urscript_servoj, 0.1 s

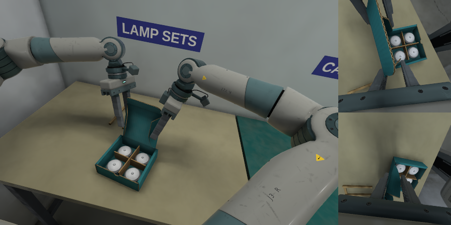R joints 125 45 -112 109 -48 76 -28, 507 -166 136, -16 31 -94, -98 6 18, 39. L joints 106 17 -88 90 124 -88 -32, 531 -39 135, -26 -23 -94, -93 31 19, 39. Torso joints 495. Camera 85 -230 585, 77 5 -63, 17 -98 13
servoj([2.1869, 0.7790, -1.9478, 1.9073, -0.8413, 1.3218, -0.4966]) # right
rq_move(178) # right
servoj([1.8574, 0.2955, -1.5292, 1.5676, 2.1620, -1.5372, -0.5560]) # left
rq_move(178) # left
set_torso([0.495])

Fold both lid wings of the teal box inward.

servoj([2.2669, 0.7399, -1.9926, 1.9546, -0.9329, 1.3557, -0.3684]) # right
rq_move(165) # right
servoj([1.9381, 0.2878, -1.5809, 1.6342, 2.0772, -1.5448, -0.4505]) # left
rq_move(165) # left
